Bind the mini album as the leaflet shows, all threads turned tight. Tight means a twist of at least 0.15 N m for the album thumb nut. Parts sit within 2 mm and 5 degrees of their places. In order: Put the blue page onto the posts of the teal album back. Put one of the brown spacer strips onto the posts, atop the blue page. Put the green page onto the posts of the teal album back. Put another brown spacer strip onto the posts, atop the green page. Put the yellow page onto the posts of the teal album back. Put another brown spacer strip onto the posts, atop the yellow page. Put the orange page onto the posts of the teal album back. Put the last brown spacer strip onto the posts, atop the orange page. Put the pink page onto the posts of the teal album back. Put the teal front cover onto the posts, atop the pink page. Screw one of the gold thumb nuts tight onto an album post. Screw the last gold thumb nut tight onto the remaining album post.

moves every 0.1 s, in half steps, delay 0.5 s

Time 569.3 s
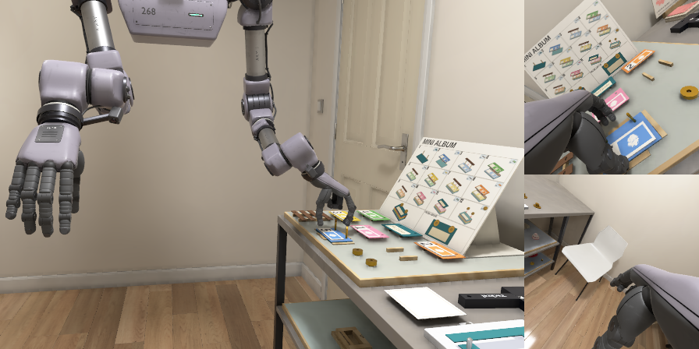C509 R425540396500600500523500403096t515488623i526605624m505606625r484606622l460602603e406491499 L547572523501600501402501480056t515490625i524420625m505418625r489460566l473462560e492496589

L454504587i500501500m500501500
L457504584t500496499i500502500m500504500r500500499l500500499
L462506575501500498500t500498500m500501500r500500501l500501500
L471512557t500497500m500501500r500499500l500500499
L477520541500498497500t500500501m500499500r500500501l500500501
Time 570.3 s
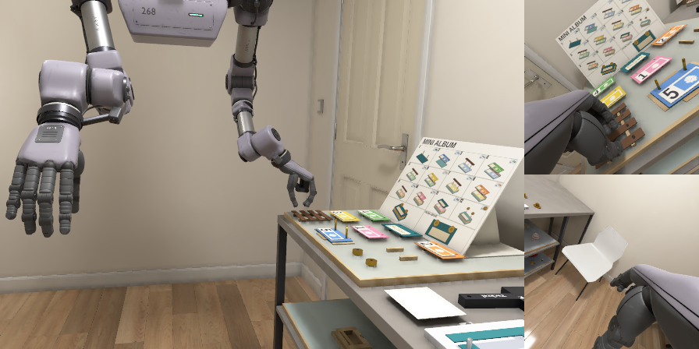C509 R425540396500600500523500403096t515488623i526605624m505606625r484606622l460602603e406491499 L528570563503600501402504479020t515471624i522435625m505437625r489460566l473463559e476475618

hold
hold
hold
hold
L502512501
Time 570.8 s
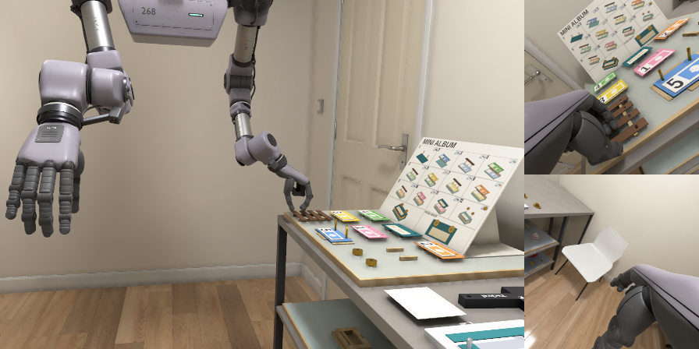C509 R425540396500600500523500403096t515488623i526605624m505606625r484606622l460602603e406491499 L526573566504600501402504478021t515471625i522435625m505436625r489460567l473463560e475475618

L502524501
L498524499
L494516498
L491508498
L490502497
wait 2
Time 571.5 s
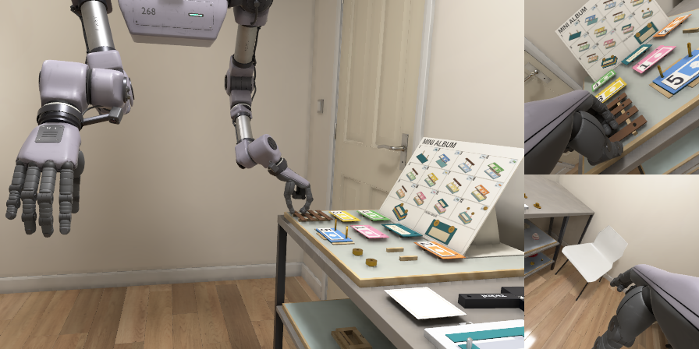C509 R425540396500600500523500403096t515488623i526605624m505606625r484606622l460602603e406491499 L527577566504600501402504478021t515471625i522435625m505436625r489460567l473463560e475476617

L504500501
L509502502
L506506502
L500508500
L496506499
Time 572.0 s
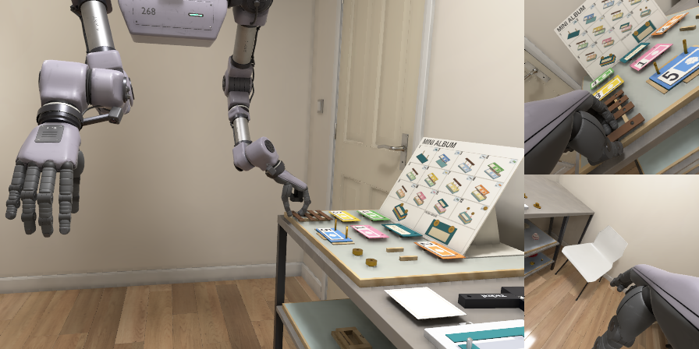C509 R425540396500600500523500403096t515488623i526605624m505606625r484606622l460602603e406491499 L525578565504600501402504478021t515471625i522435625m505436625r489460567l473463560e474477615

hold
hold
hold
Lt500495500i500503500m500503500
Lt500494500i500505500m500505500
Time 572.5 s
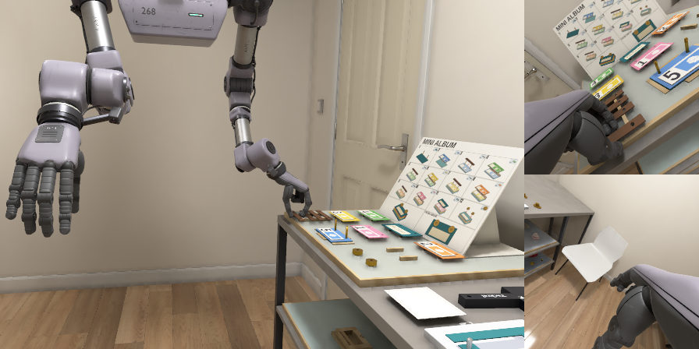C509 R425540396500600500523500403096t515488623i526605624m505606625r484606622l460602603e406491499 L526579565504600501402504478021t515471625i522435625m505436625r489460567l473463560e475478615

Lt500494500m500505500
Lt500499500i500505500m500505500
Lt501495498i500501499m500501499r500500499l500500499
Lt501491497i500503499m500502498r500500497l500500497
L500502500t501490497i500502499
Li500504499m500504499r500500497l500500497
Lm500504499r500500497l500500498
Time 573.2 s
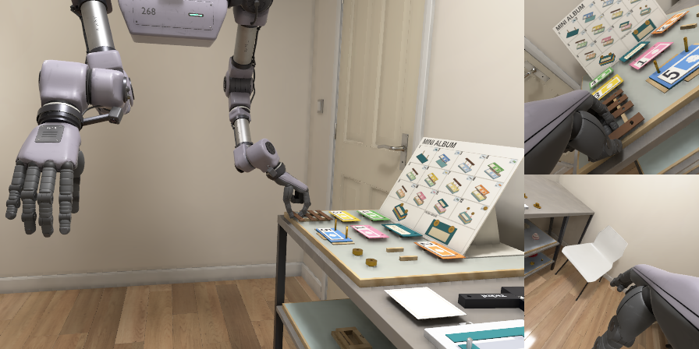C509 R425540396500600500523500403096t515488623i526605624m505606625r484606622l460602603e406491499 L525579565504600501402504478014t515467625i522439626m505439626r489460567l473463560e475478615

Lr500500497l500500498
hold
L500494500r500500497l500500498
L500486500
L501468498
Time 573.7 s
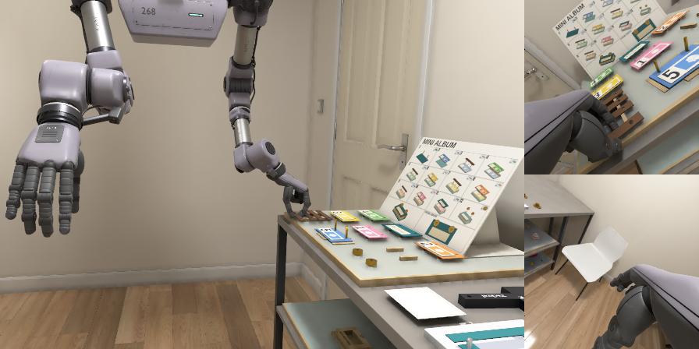C509 R425540396500600500523500403096t515488623i526605624m505606625r484606622l460602603e406491499 L525579566504600501402504478012t515466624i522439625m505439625r489460563l473463556e475478615

L504446493r500499499l500499499
L517442473
L538458441500502500500
L557476415r500498499l500499499
L563488404501504498500
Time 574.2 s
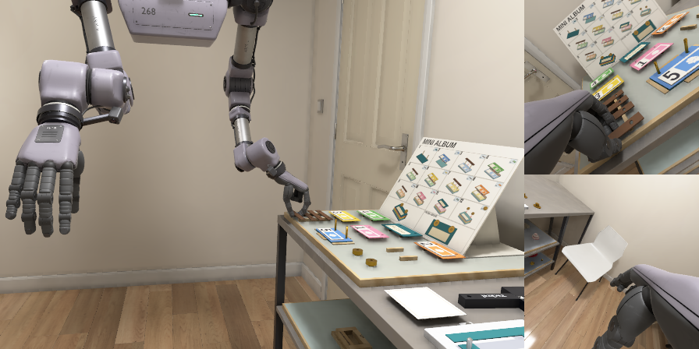C509 R425540396500600500523500403096t515488623i526605624m505606625r484606622l460602603e406491499 L525578566504600501402504478012t515466624i522439625m505439625r489460559l473463554e474477615

L562498406501504498500
L562500406500504500500
L561500407
L555500418500502500500
L543504432500504500500
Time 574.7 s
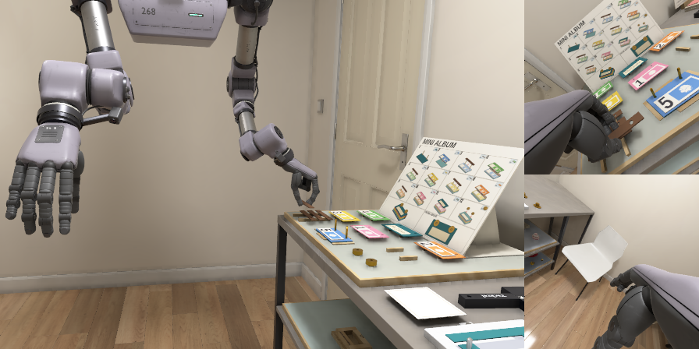C509 R425540396500600500523500403096t515488623i526605624m505606625r484606622l460602603e406491499 L534567552504600501402504479012t515466624i522439625m505439625r488458557l473461553e481482611

L533510450
L520514470
L510516485500502500500
L503512497
hold
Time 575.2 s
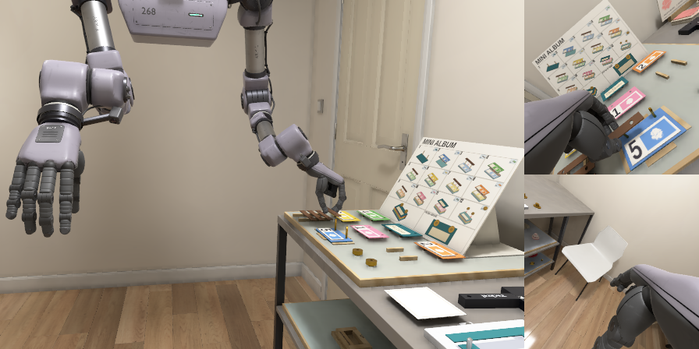C509 R425540396500600500523500403096t515488623i526605624m505606625r484606622l460602603e406491499 L548567531504600501402504482012t515466624i522439625m505439625r488457557l472461552e492492597

hold
hold
hold
hold
hold
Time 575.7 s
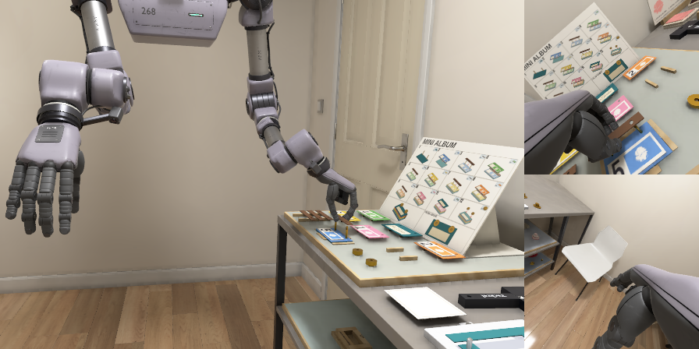C509 R425540396500600500523500403096t515488623i526605624m505606625r484606622l460602603e406491499 L552570523504600501401504484012t515466624i522439625m505439625r488457557l472461552e495495590

Lt500493498m500504498
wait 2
L500502500
L502506501500498500500
hold
L501504498
L501506498
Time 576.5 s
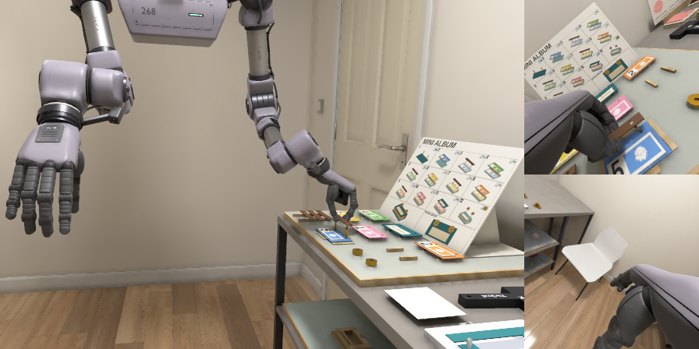C509 R425540396500600500523500403096t515488623i526605624m505606625r484606622l460602603e406491499 L552570523504600501401504484012t515466624i522439625m505440625r488457557l472461552e495495590

L500510500
L499512502
L500512500
L500512500
L500512500
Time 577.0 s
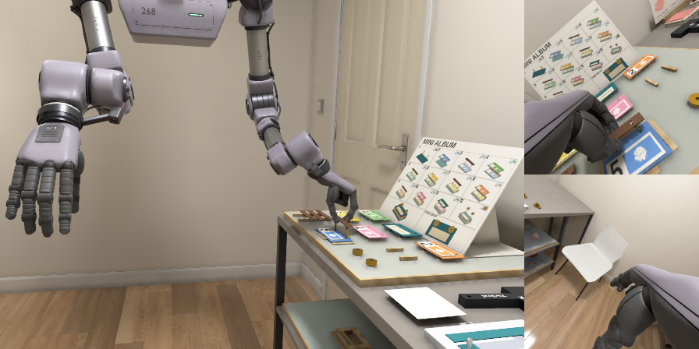C509 R425540396500600500523500403096t515488623i526605624m505606625r484606622l460602603e406491499 L553571523504600501401504483012t515466624i522439625m505440625r488457557l472461552e495495589

L500516500
L500518500
L500516500
L500508500
L500504500
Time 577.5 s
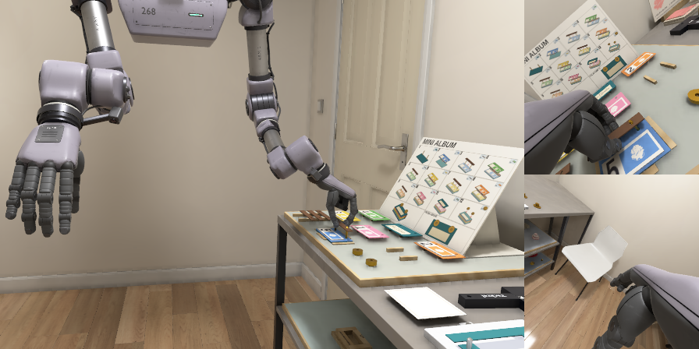C509 R425540396500600500523500403096t515488623i526605624m505606625r484606622l460602603e406491499 L553574523504600501401504483012t515466624i522439625m505440625r488457557l472461552e495496588

hold
hold
Lt501496499i500502499m500502499
Lt501500500i500501500m500501500
Lt500501500i500499500m500499500
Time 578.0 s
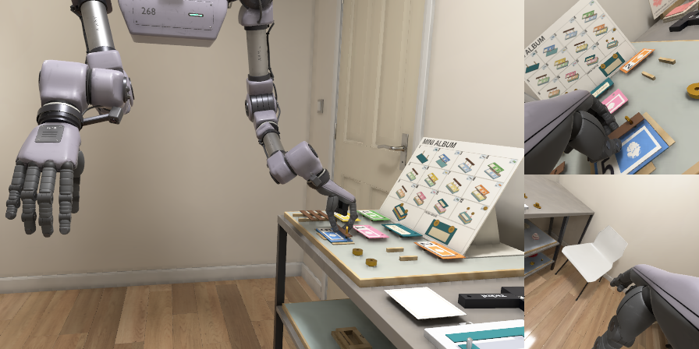C509 R425540396500600500523500403096t515488623i526605624m505606625r484606622l460602603e406491499 L553578523504600501401504483012t514466624i522439625m505440625r488457557l472461552e495496586

Lt500501500i500499500
Lt500501500i500499500m500499500
Lt500502500i500499500m500499500
Lt500506500i500496500m500495500
Lm500496500
Lt499506500
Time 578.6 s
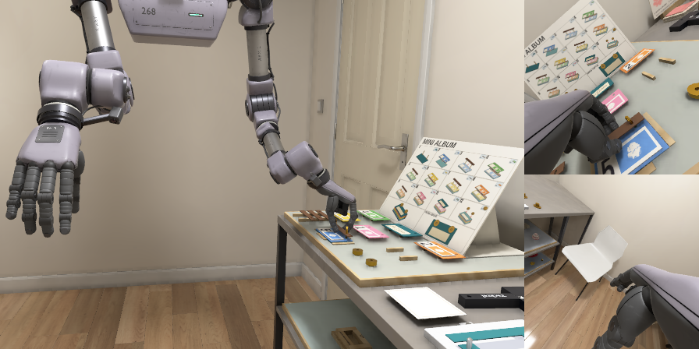C509 R425540396500600500523500403096t515488623i526605624m505606625r484606622l460602603e406491499 L553578523504600501401504483014t515467624i522438626m505438625r488457557l472461552e495496586

Lt499505500
hold
hold
Lt500502501
Lt500501501
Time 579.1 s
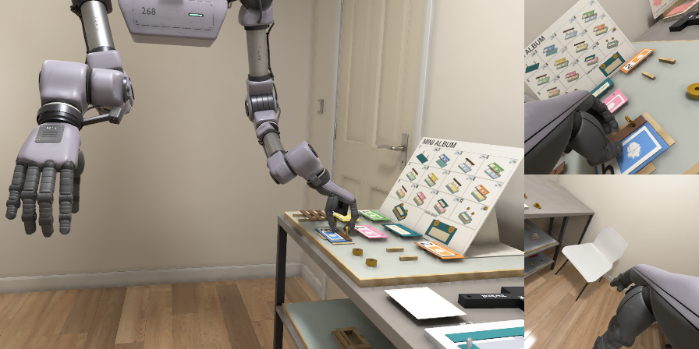C509 R425540396500600500523500403096t515488623i526605624m505606625r484606622l460602603e406491499 L553578523504600501401504483023t515472624i522434625m505434625r488457557l472461552e495496586

hold
L500496500t500506501i500496500m500496500r500502504l500501503
L500486500t501511500i501492500m500492500r500502506l500501505
L506468502t501512500i501490500m500489500r500502506
L517452504t501510500i501489500m500489500r500501505l500501504
L541456510501498498500t500508500i501489500m500489500
L567476516500498500500t500509500i501489500m500489500r500500502
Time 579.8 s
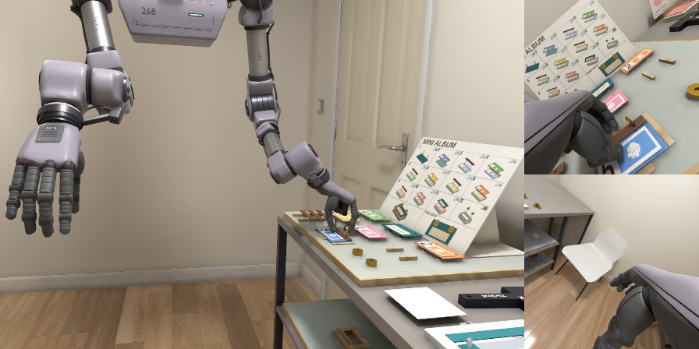C509 R425540396500600500523500403096t515488623i526605624m505606625r484606622l460602603e406491499 L553578523504600501401504483026t514474624i522433626m505434625r488457557l472461552e495496586

L583492519499498502500l500500501
L590500522
L589504521500496500500
L589508521500496500500
L578514518499496502500
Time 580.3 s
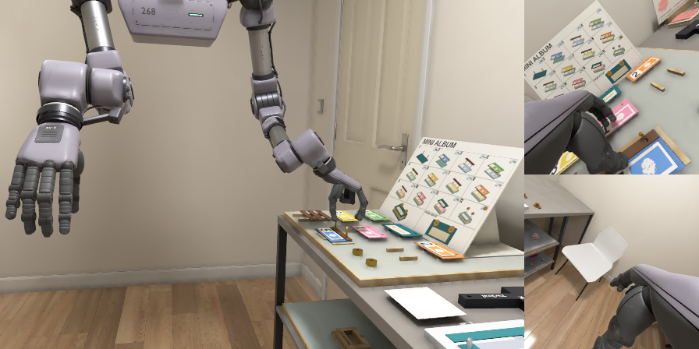C509 R425540396500600500523500403096t515488623i526605624m505606625r484606622l460602603e406491499 L558569524504600501402505483057t515489625i524417626m505418626r489460565l473463559e499494590

L564520516
L548522514502498501500
L535520508502498501500
L529514506499498502500
L526506506
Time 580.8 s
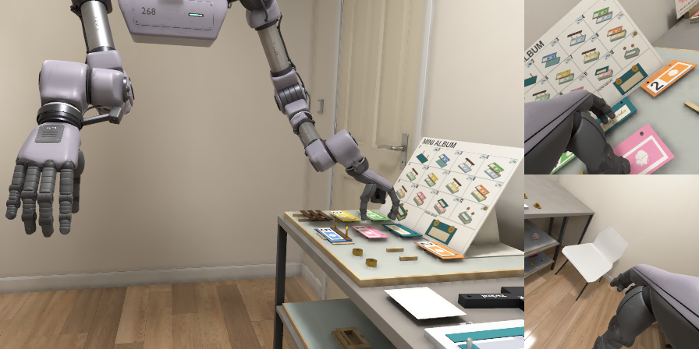C509 R425540396500600500523500403096t515488623i526605624m505606625r484606622l460602603e406491499 L582570529503600500402503480068t515495625i524412626m505412625r489460566l473463559e519489591

L526502509
L526500506
L528500507
L528498507
L526500506
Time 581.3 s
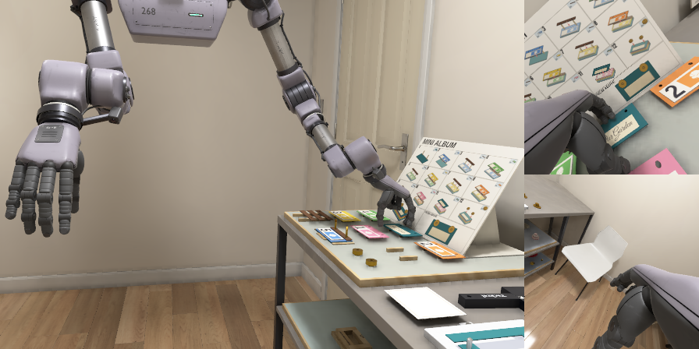C509 R425540396500600500523500403096t515488623i526605624m505606625r484606622l460602603e406491499 L593575532501600500402501478068t515495625i524412626m505412625r489460566l473463559e526487586

L523500506m500498500
L516500503m500497500
Lm500496500
L504500501m500495500
L502500501m500495500
